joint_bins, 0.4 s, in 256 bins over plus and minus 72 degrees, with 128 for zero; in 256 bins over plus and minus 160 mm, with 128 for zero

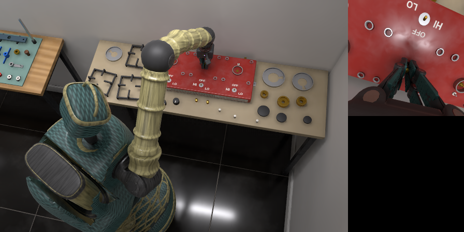R joints 146 -13 9 100 8 -44 159, 740 -35 899, 0 0 -100, -50 86 0, 8. Torso joints 507. Base. Camera -60 -636 2482, 27 31 -91, 63 -77 -8

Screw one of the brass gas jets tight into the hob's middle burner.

128 128 128 127 127 127 132 13 129 128 128 128
